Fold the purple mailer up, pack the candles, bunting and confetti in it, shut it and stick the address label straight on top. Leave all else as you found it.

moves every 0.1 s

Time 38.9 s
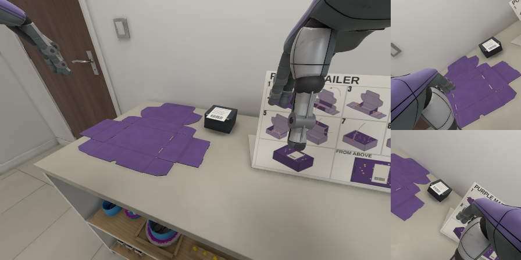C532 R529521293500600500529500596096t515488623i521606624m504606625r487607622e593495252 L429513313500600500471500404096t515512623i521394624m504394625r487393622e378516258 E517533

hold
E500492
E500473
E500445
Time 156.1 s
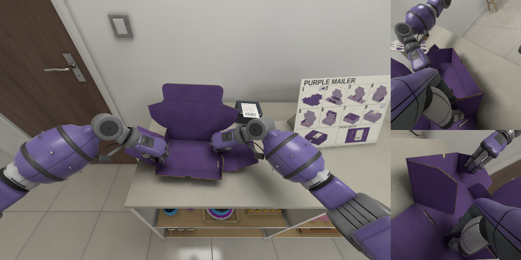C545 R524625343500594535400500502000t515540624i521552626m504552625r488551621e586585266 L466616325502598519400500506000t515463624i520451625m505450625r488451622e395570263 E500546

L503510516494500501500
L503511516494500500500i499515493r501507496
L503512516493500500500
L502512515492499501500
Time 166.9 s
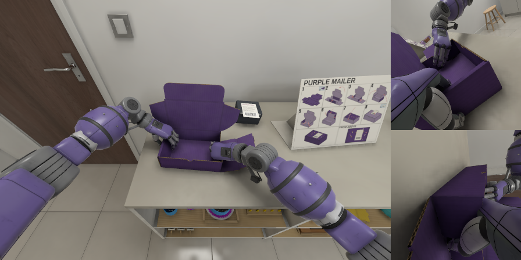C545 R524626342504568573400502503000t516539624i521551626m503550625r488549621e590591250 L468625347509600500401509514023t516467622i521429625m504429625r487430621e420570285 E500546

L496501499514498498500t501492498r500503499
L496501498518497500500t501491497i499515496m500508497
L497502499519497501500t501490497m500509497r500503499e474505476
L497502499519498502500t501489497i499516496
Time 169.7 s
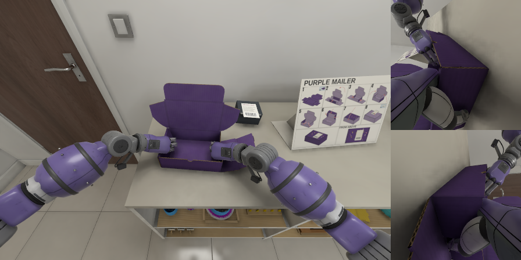C545 R524626343504568573400503504000t516539624i521551626m503550625r487549622e590591250 L467623347505573568401496511020t525466623i521429626m504433626r487437621e399577259 E500546

L502500502484500502500m501499499
L502500503482500503500
L502500503482500503500
L502501503482500503500
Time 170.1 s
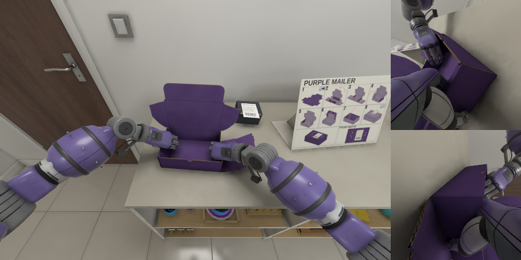C545 R524626342504568573400503503000t516539624i521551626m503550625r487549622e590591250 L468623347502589546401495512024t525468623i521428626m505432625r487435621e403575268 E500546

L502502504482499503500r500501500
L502502504482499503500
L501503504482499504500t490505502i500505500m499500500r500497501
L501504504482499505500t491500500i500504499m499501499r500499500
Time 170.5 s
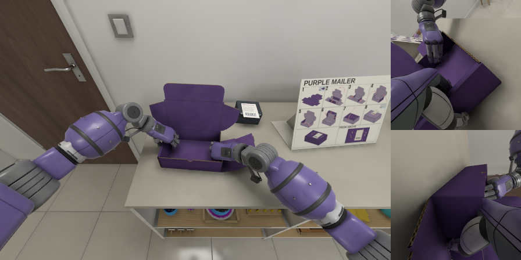C545 R524626343504568573400503503000t516539624i521551626m503550625r487549622e590591250 L468624347496598520401494513025t520471624i521430626m505431625r487434621e411572279 E500546

L502505504482499505500t493493498i500506498m499503499r500501500
L502505504484499504500t497503500i500503500m500501500r500498500
L500503502490499503500
Lt499506501m500500501
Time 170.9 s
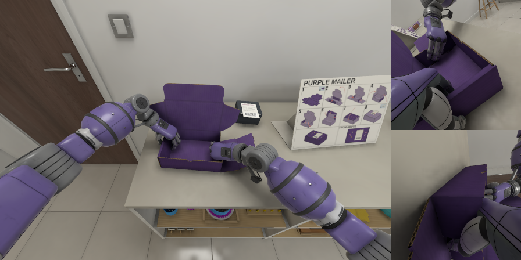C545 R524626342504568573400502503000t516539624i521551626m503550625r487549622e590591250 L469625347492600501401492513025t515472624i521432625m504432625r487433621e421568287 E500546

Lt499502501
L500502501t500499501m500500501r500503500
Lt500495500i500501500m499500500r500505500
Lt500494500m500500499r500505500
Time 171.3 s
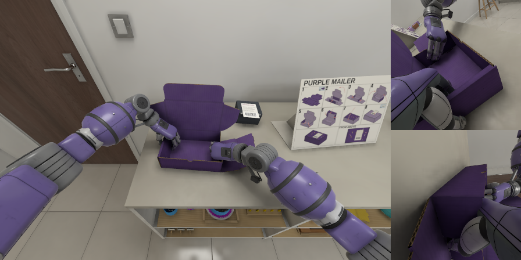C545 R524626343504568573400502503000t516539624i521551626m503550625r487549622e590591250 L469625347491600501401491513025t515472625i521431626m504431626r487435622e421568287 E500546

Lt500494500r500501500
Lr500499500
Lt501488496i500510497m500504499r500503499
Lt503475490i500518495m500509498r501505498
Lt504465482i499524491m500512496r501507498
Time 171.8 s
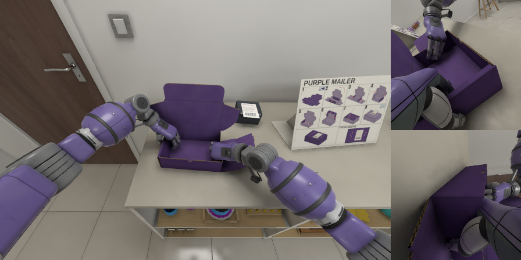C545 R524626343504568573400502503000t516539624i521551626m503550625r487549622e590591250 L469626347491600501401491513019t515468624i521433625m504433625r487435622e421568287 E500546

L500501501500500499500t504467484
L500501501500500496500t504468484i499520493m501508497
L501500501499500492500t504473487i500514495r500502500
L500499501499500491500m500504499r500502500
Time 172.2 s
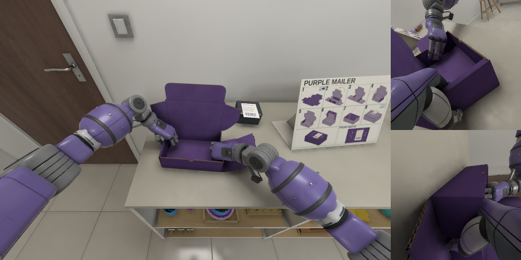C545 R525626343504568573400502503000t516538624i520551626m503550625r488549621e590591250 L467626347497600500401497512004t515459621i521440624m505440622r488440620e420569286 E500546

L499500501499500491500t504474487i499517493m500506498
L499500501499500490500t504474487i499518493m500508498r500503499
L500500501499500490500i500519493m500509497r500504499
L500501501499500491500
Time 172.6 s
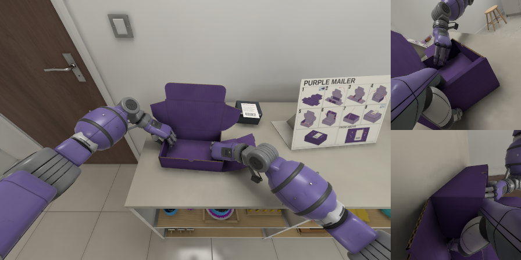C545 R525626343504568573400502503000t516539624i520551626m503550625r488549621e590591250 L467626347511599499401511512003t515458621i520440624m504440624r488440621e420571285 E500546

L500501501500500492500
L500500501500500495500r500505498
hold
hold
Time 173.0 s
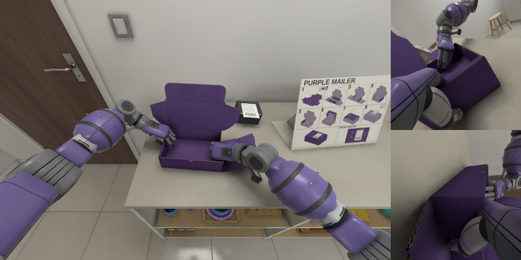C545 R525626343504568573400502503000t516538624i520551626m503550625r488549621e590591250 L467626347519598499403519512003t516459622i523440625m504440624r487440621e421571285 E500546

hold
L501501500506499501500
L502501498513498503500t503475488m501509495r501506498e476507482
L502501497517498504500
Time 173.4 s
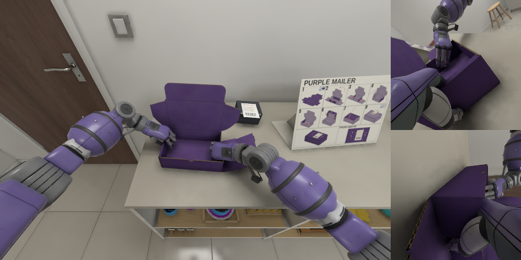C545 R525626343504568573400502503000t516538624i520551626m503550625r488549621e591591250 L467625347515598512402514513003t516459622i523441625m504441624r487441621e416573281 E500546

L502501497519498504500
L501501498519498503500
L501502498518498503500
L501502498519499504500
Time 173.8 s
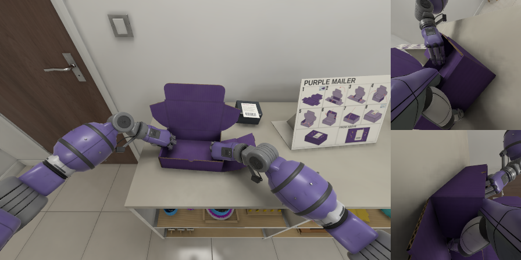C545 R525626343504568573400502503000t516538624i520551626m503550625r488549621e590591250 L467625347509592539401504512003t516460623i523442624m504442623r488442621e407576271 E500546

L501502498519499503500
L501502498518499502500
L500502498519500501500
L500503499518500500500t502472486i497515493r501505498
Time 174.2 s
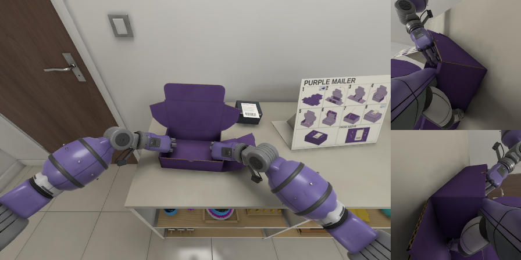C545 R524626343504568573400502503000t516539624i520551626m503550625r488549621e590591250 L467625346506578563401498512003t517461623i523442624m504442623r488443620e401578262 E500546

L500503500517500499500
L499505499516501499500
L499507498515501499500t497470485i498514494m500506497
L499509498514502498500t499468483i499515493m500504499r499502500
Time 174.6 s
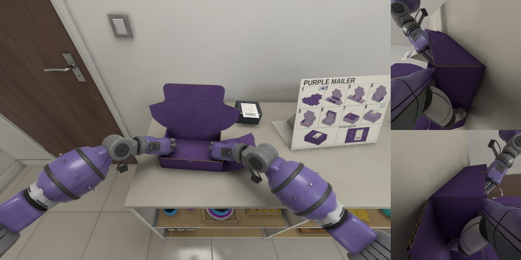C545 R524625343504568574400502503000t516539624i520551626m503550625r488549621e590591250 L467624347505567574400497509003t521462623i521443624m504443622r489444620e399580257 E500546

L498510498514503498500
L498511498515503499500
L499513497514503498500r500504499
hold
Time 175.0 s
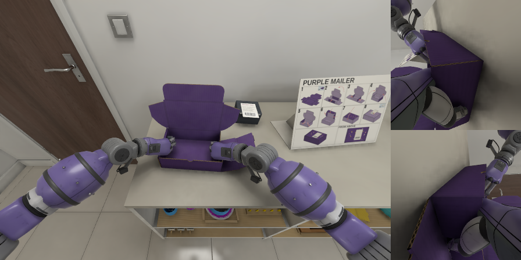C545 R524625343504567574400502503000t516539624i520551626m503550625r488549621e589591250 L467622349503559581401492510003t525460623i523442624m504442623r487444621e399582255 E500546

Lt495470484
L499518494r501502499
hold
Rt502522491i499487494m501496497 L499517494504502494500t494473486i497515494m500504498
Rt501508497i500495498m500499499r500499500 L499515494502502494500t493479490i498511496m500502499
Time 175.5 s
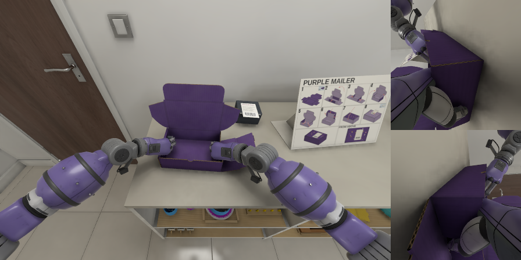C545 R524625343504568573400502503000t515539624i519551626m504551625r487549621e590591250 L467622349504558581401492510003t525460623i521442624m504442623r488443621e399582254 E500546

R502511500500499499500t500499500i500501500m500501500r500501500 L498512494501502495500t493483493i498509497m500501500r500502499
R501504501494499500500t501499500i501501500m500501500r500502500 L499511495t493486495i500507498m500500499
R502495502488499501500t500499500i500502500m500502500r500502500 L500509495503502494500t493489496i499507498m500500499r500502499
R501485503485500502500t500498500i500502500m500503500r500503500 L501506495497503494500t493490496i499506498m500499500r500501500
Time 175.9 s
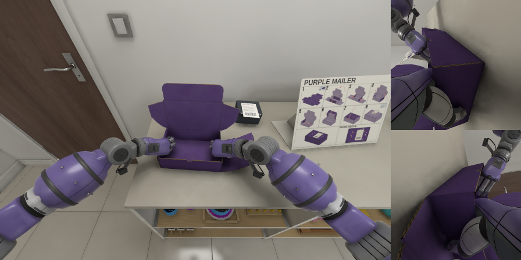C545 R525624342503577563400502503002t515536625i520553626m504553625r487551622e591589253 L466622347503563578400496508005t521461623i521441625m504441623r488442621e399581254 E500546

R500474504484500502500t500495500i500507500m500507500r500507500 L502502497494504497500t495491496i499505498
R500462503483499502500t500491500i501510500m500510501r500512500 L502500498496503499500t498491497
R501455502483500502500t500494500r500509500 Lt499492497i500504499
R501451502483500502500t500497500i501504500r500506500 Li500503499
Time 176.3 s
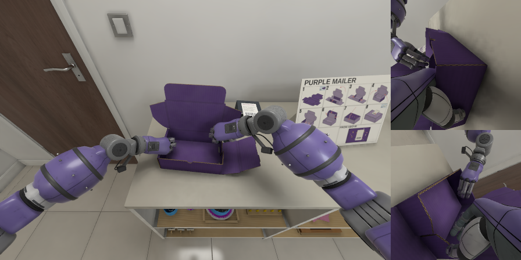C545 R525610342501589545400500502018t515529625i520562626m504562625r487561622e591581265 L467622346506568573401497511006t519461623i520441624m504440624r488442622e398579256 E500546

R502451501483501502500t500502500 Lt500491497i500504499m500501500
R513462498487504505500
R527474495491509508500 Lt500492497
R536488491494512510500
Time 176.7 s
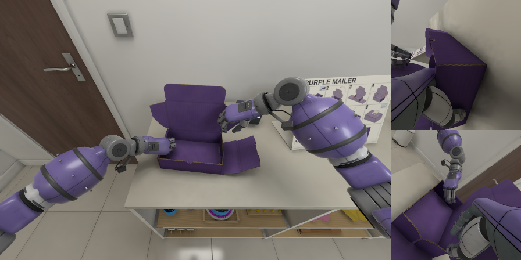C545 R533592340495597525401491512017t515531625i521563626m503563626r487563622e593574271 L467623346507567574401497511006t520461623i520441625m504440624r488442622e398579256 E500546

R539497490498513511500
R541500490499514511500 Lt500492497
R541500489499514510500
R540501489499514510500e519500462 Lt501492497
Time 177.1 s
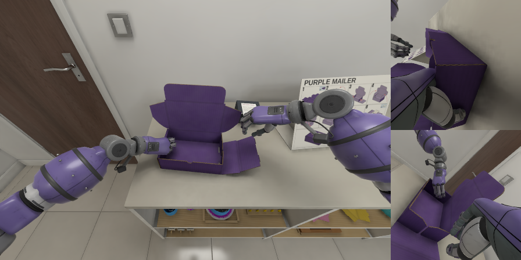C545 R550591336484595526409476533017t515531625i521563626m503563626r487563622e605574256 L467623346507567574401497512006t520461623i520441625m504440624r488442622e398579256 E500546

R541501490499514511500
R540502490499513510500 L500501500
R539505489499514510500
R530518487499513510500
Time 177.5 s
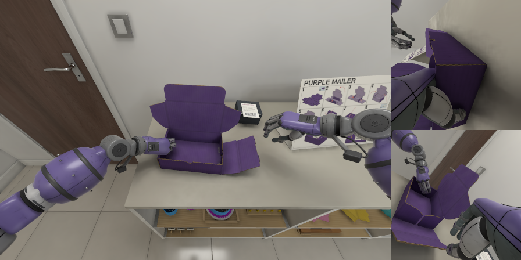C545 R567593331474592529423462551017t515531625i521563626m503563626r487563622e611574239 L467623347507567574401497512006t520461623i520441625m504440624r488442622e399580256 E500546

R519533485499511508500
R510544485499510507500
R504548486499509506500
R499550489499506504500
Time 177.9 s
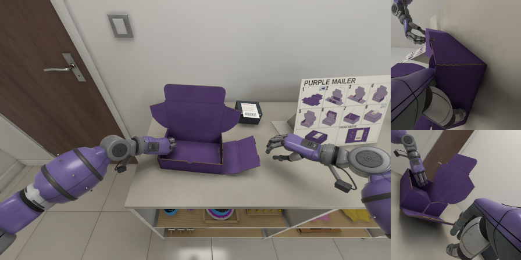C545 R571612325469589532435455562017t515531625i521563626m503563626r487563622e606582225 L467623346507567574401497512006t520461623i520441625m504440624r488442622e399580256 E500546

R495547493499503503500 Lt501492497
R496528497
R498510499500501500500
hold
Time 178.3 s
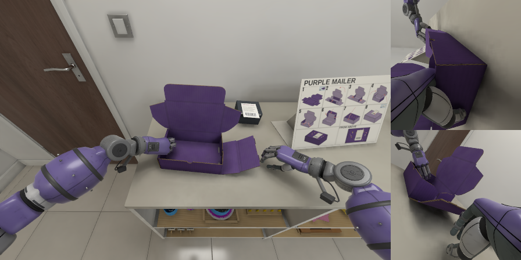C545 R569622324468589533438454563017t515531625i521563626m503563626r487563622e601588222 L467623346507567574401497511006t521461623i520441625m504440624r488442622e399580256 E500546

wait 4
L500501499
hold
hold
R491498503501496501500t500498500i500502500m501501500r500502500
